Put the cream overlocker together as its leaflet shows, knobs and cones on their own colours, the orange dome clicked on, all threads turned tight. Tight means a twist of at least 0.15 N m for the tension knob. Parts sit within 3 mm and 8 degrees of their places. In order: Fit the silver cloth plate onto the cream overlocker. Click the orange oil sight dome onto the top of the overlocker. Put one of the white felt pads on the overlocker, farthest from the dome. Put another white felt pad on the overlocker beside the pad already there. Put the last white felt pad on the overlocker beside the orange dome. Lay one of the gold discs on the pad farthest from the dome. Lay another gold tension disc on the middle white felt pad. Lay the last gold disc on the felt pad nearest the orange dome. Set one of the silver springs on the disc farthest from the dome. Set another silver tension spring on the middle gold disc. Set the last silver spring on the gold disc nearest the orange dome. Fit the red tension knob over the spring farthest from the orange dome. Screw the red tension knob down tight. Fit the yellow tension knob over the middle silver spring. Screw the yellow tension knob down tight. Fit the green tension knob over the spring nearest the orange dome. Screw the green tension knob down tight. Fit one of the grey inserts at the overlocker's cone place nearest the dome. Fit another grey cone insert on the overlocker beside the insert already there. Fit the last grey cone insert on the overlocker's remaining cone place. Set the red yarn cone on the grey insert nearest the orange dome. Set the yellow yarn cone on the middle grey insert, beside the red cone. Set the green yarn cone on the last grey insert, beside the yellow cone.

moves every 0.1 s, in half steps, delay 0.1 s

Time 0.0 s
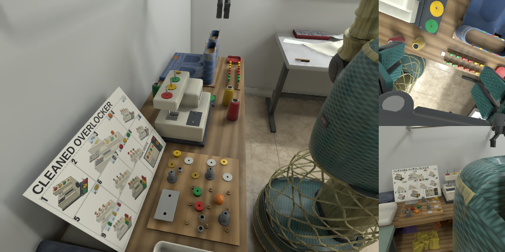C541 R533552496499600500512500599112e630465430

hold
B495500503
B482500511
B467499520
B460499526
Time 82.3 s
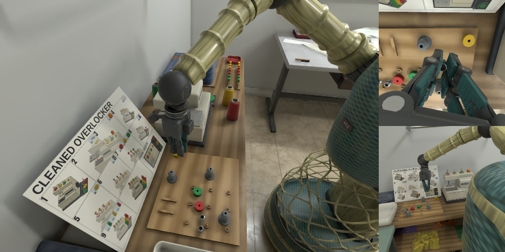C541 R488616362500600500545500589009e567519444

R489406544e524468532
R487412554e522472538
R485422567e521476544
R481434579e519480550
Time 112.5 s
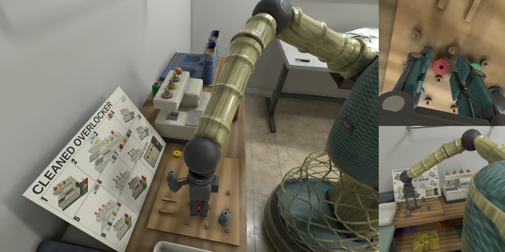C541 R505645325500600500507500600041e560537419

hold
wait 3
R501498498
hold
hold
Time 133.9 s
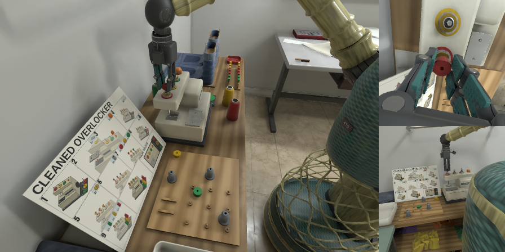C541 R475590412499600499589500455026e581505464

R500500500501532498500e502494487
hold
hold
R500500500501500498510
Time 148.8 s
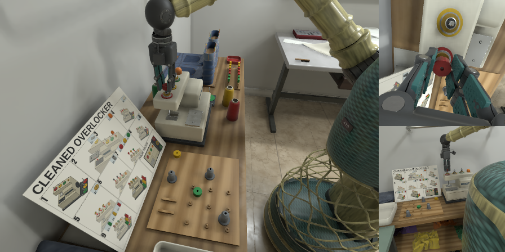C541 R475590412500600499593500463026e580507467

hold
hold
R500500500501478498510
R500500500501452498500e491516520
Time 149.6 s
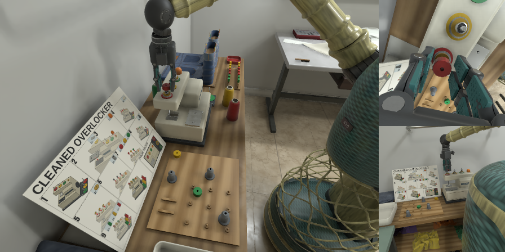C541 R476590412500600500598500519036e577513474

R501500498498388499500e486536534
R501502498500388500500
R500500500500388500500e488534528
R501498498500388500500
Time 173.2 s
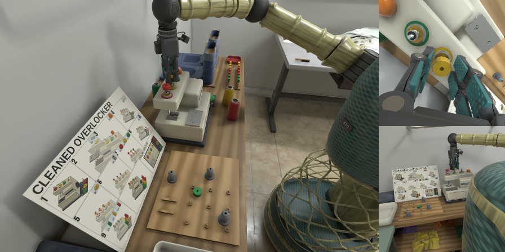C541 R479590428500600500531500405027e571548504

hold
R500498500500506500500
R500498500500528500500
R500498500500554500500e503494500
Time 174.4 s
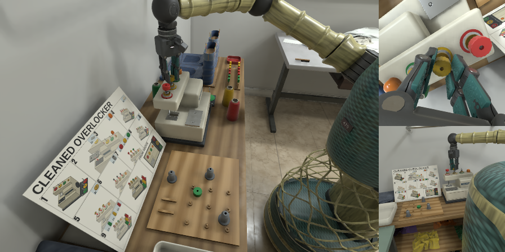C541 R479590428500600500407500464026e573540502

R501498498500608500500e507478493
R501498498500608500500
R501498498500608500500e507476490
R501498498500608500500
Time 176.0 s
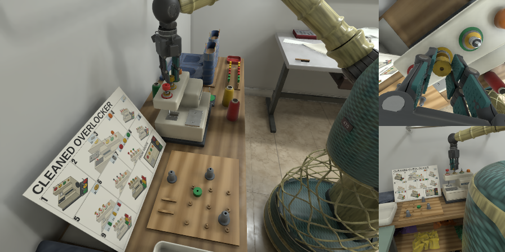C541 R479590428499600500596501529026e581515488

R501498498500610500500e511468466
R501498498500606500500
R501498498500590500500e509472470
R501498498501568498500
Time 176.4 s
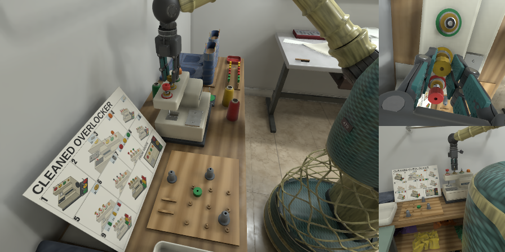C541 R479590428499600500590501456026e584508481

R500498500501538498500
hold
R500498500500502500500
hold
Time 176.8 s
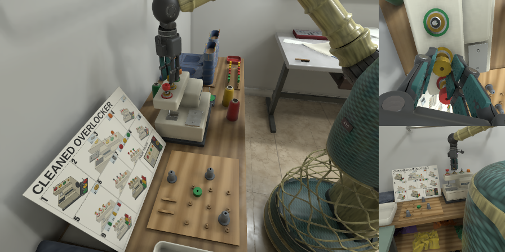C541 R479590428499600500581501441026e584506479

R500498500500498500510
R500498500500494500500
R501500498500486500500
R501500498500452500500e494520523
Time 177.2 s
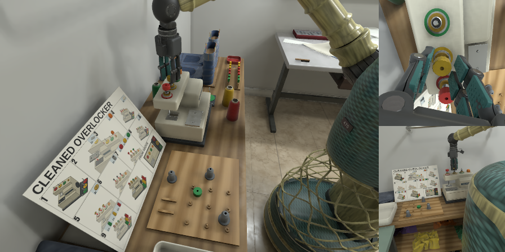C541 R479590428499600500584501445036e584507479

R500500500500412500500
R499500502498392499500e487536540
R500500500500388500500e485538538
R501500498500388500500
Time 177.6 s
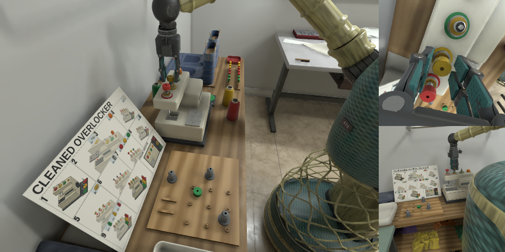C541 R478590428499600500599501514036e582514487

R501500498500388500500e487536530
R501498498500388500500
R500500500500388500500e487536525
R500500500500390500500
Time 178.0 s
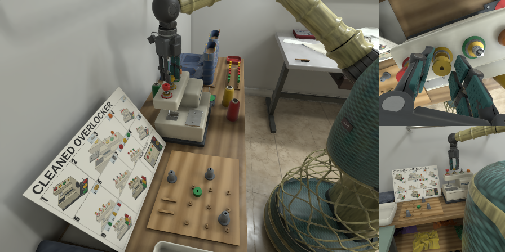C541 R479589428500600500556500583036e579521493

R500500500500390500500e488536521
R501500498500390500500
R501500498500392500500e487532518
R501500498500394500500
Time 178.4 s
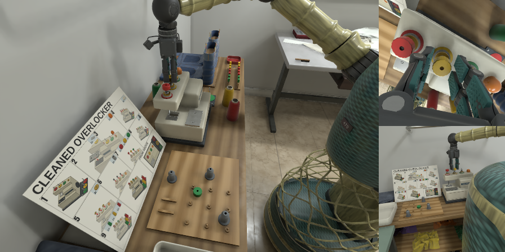C541 R479589428500600500479500598036e577528497

R500500500500394500500e490530515
R501500498500394500500
R498500499500394500500e492528511
R501500498500394500500
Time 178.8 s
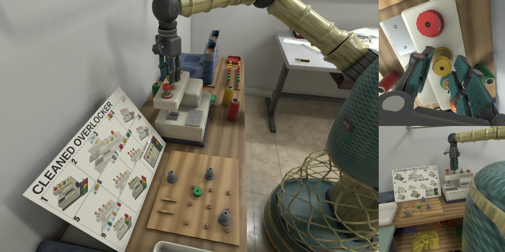C541 R479590428500600500416500554036e575534500

R500500500500394500500e491526509
R501498498500394500500
R500500500500392500500e491526509
R500500497500392500500
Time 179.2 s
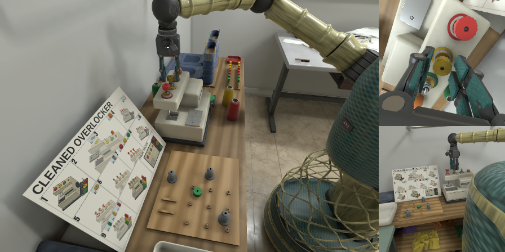C541 R479589428500600500402500478036e574539502

R500500500500394500500e493526507
R501498498500394500500
R500500500500394500500e496526509
R500500500500394500500
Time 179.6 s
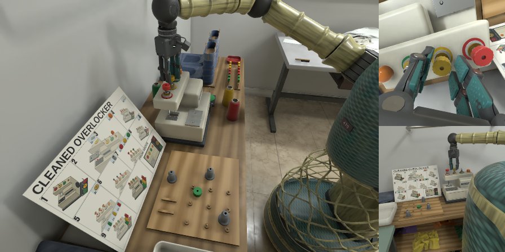C541 R479589428500600500447500415036e572544503

R500500500500394500500e495520507
R501500498500398500500
R501500498500416500500e496514502
R500500500500438500500
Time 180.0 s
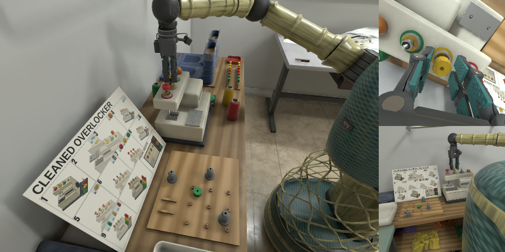C541 R479590428500600500516500401036e571547504

R500498500500466500500
hold
hold
hold
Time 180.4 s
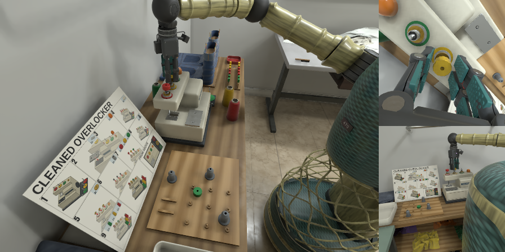C541 R479589428500600500531500405036e571548504

R501500498500500500485
hold
hold
hold
R500500497500506500500
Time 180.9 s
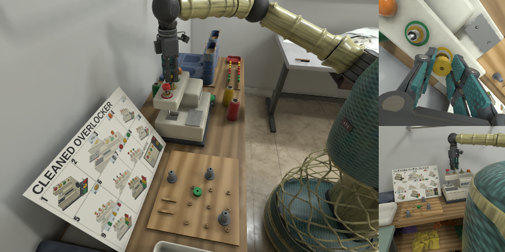C541 R479590428500600500531500405027e571548504

R501500498500526500494e500504503
R500500497500550500500e504488498
R501500498500576500500e513460492
R500500500500596500500
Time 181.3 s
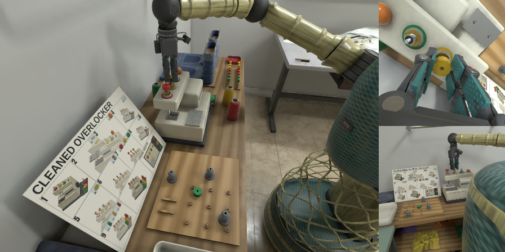C541 R479590428500600500505500400027e572544503

R500500500500604500500
R500500500500606500500e507476493
R500500500500608500500
R500500500500610500500e506478492
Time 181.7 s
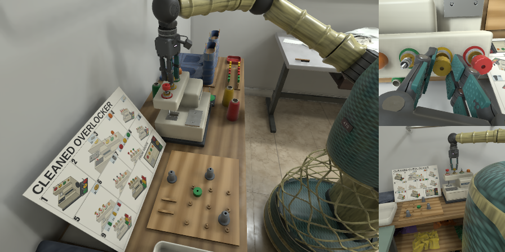C541 R479590428500600500434500424027e574538501

R500500500500610500500
R500500500500608500500e507476490
R500500500500608500500
R500500500501608498500e506474487
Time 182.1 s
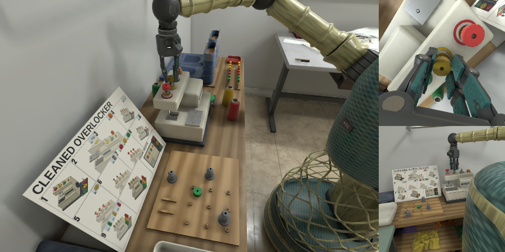C541 R479590428500600500400500495027e576532499

R500500500501608498500
R500500500501608498500e508474486
R500500500501608498500
R500500500501608498500e510472482
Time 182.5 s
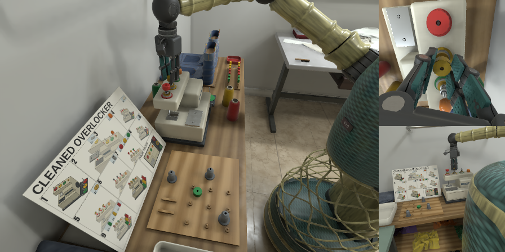C541 R478590428499600500427500568027e578526496

R500500500500610500500
R502500501500610500500e509470480
R503500500501608498500
R503500500501608498500e510468475
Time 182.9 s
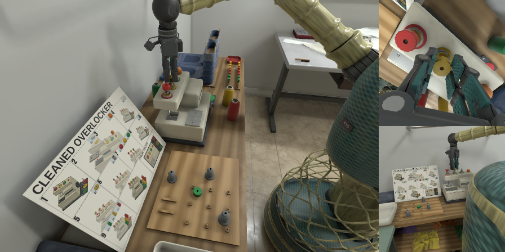C541 R478590428499600500499500600027e580519492

R501500498500608500500
R501500498500608500500e511468471
R503500500500608500500
R503500500500608500500e511466466
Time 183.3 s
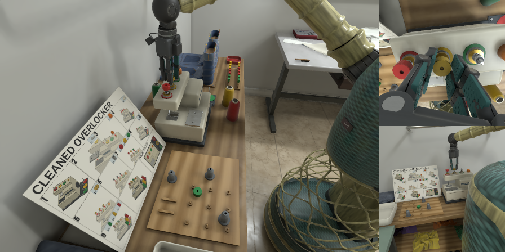C541 R478590428499600500571501570027e583512486

R501500498500608500500
R501500498500610500500e512466459
R501500498501610498500
R501500498501604498500e512470455
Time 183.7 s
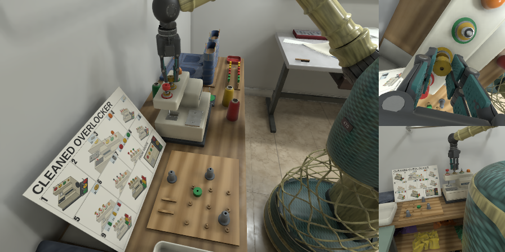C541 R478590428499600500600501497027e585505477

R501500498501586498500
R501500498500564500500
R501500498500536500500
hold
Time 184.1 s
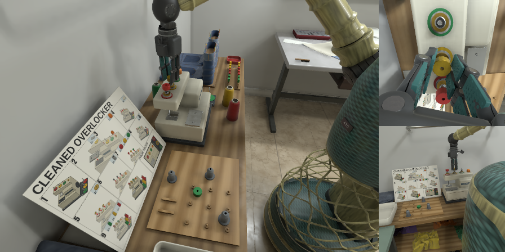C541 R479590428499600500582500443027e587501470

hold
R501500498500494500510
R501500498500482500509e495508514
R501500498500446500500
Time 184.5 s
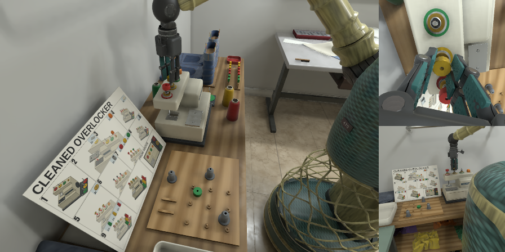C541 R479590428499600500583500444030e587501471

R500500500500408500500e488530545
R500500500500392500500
R499500502500390500500e486538548
R500500500500388500500
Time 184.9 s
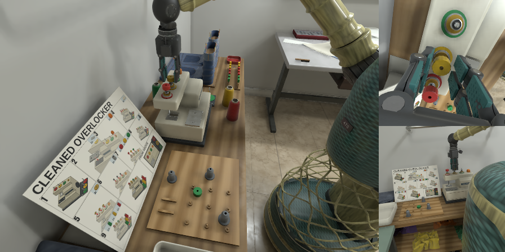C541 R479590428499600500600501506036e584508481

R500500500500388500500e486538541
R501500498500388500500
R501500498500388500500e486536534
R501500498500388500500
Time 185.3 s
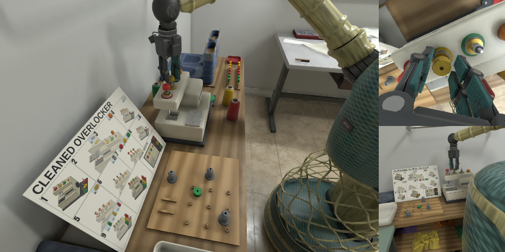C541 R479590428499600500563500578036e581515489

R500500500500388500500e488536528
R500502500500388500500
R500500500500390500500e488536524
R500500497500392500500
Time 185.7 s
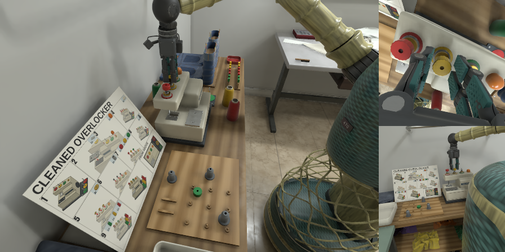C541 R479590428500600500485500599036e579523494

R501500498500392500500e489532519
R501500498500394500500
R500500500500394500500e490532518
R498500499500394500500
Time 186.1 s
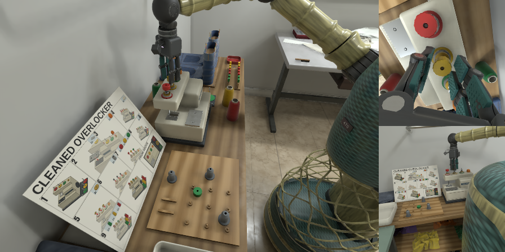C541 R479590428500600500419500559036e577529498

R500500500500394500500e491528513
R501500498500394500500
R501500498500394500500e492530514
R500500500500394500500
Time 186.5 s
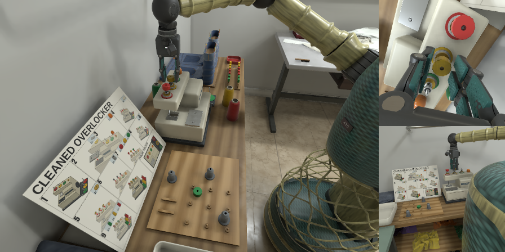C541 R479590428500600500401500484036e575535500

R500500500500394500500e493526510
R501500498500394500500
R501500498500394500500e493524507
R500500500500394500500
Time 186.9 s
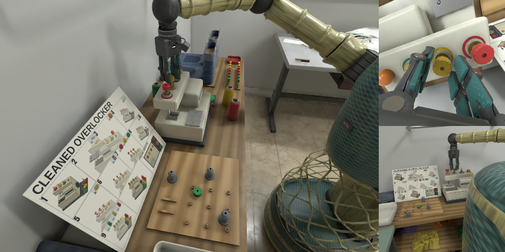C541 R479590428500600500442500419036e573540502

R500500500500394500500e493524507
R501498498500400500500
R501500498500418500500e495520507
R500500500500444500500
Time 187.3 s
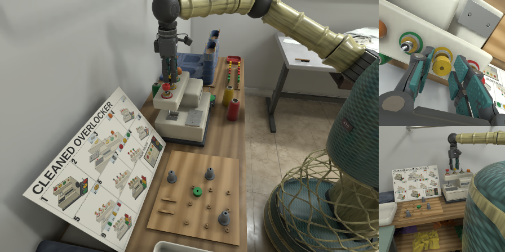C541 R479590428500600500513500401036e572544503

R500500500500472500500
hold
hold
hold
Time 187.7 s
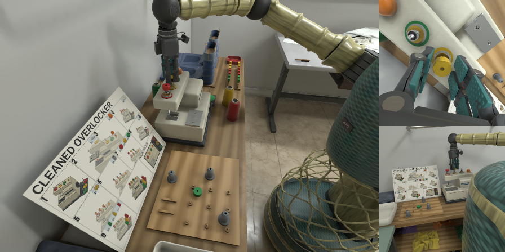C541 R479590428500600500531500405036e572545503

R500500500500500500485
hold
hold
hold
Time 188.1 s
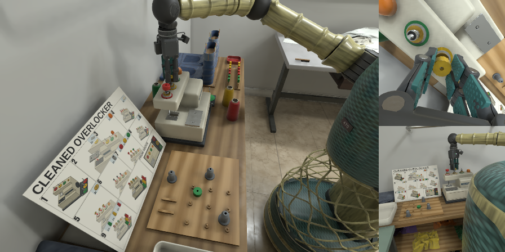C541 R479590428500600500531500405026e572545503

R501500498500510500500
R501500498500532500500
R500500497500558500500e507474493
R500500497500582500500e519434479
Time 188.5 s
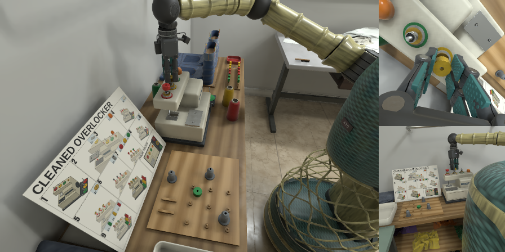C541 R479590428500600500516500401026e573542503

R500500500500598500500
R500500500500606500500
R500500500500606500500
R500500500500606500500
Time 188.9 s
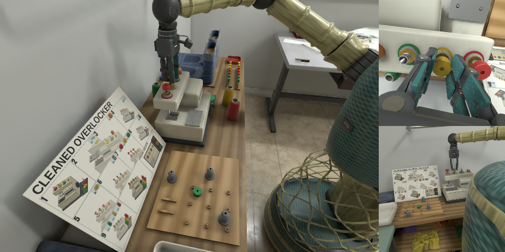C541 R479590428500600500446499416026e576531499

R500500500500606500500e509472484
R500500500501606498500
R500500500501606498500e508472481
R500500500501608498500
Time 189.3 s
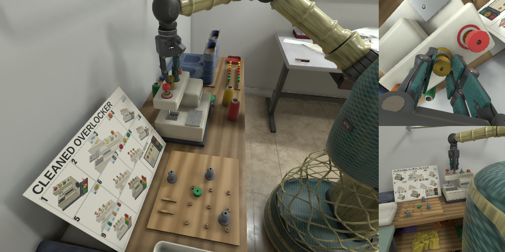C541 R479590428500600500402499478026e578524495

R500500500501612498500e508470479
R500500500501612498500
R500500500501612498500e510468472
R501500498501612498500
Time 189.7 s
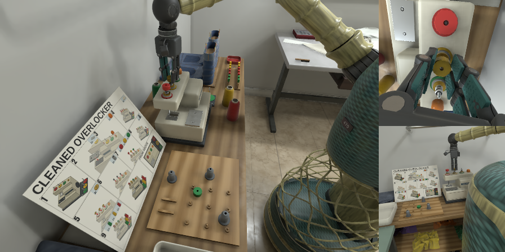C541 R478590428499600500418500557026e581517490

R501500498501612498500e510466468
R501500498501610498500
R503500500501610498500
R503500500501612498500e512468459
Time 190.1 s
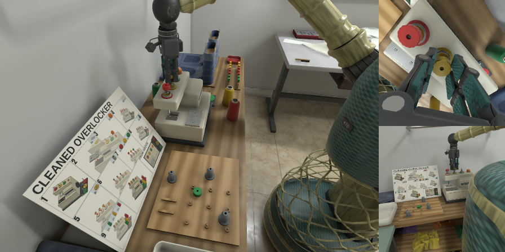C541 R478590428499600500486500599026e583509483

R503500500501612498500
R503500500501612498500
R501500498501612498500e510468451
R501500498501610498500
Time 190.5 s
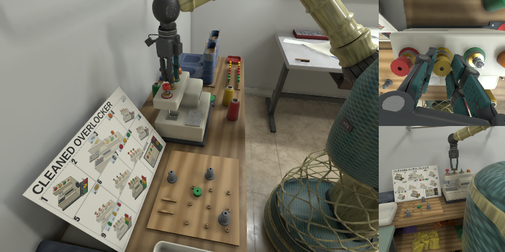C541 R478590428499600500564501577026e586502473

R503500500501610498500
R503500500501612498500e513472440
R501500498501610498500
R500500500501592498500
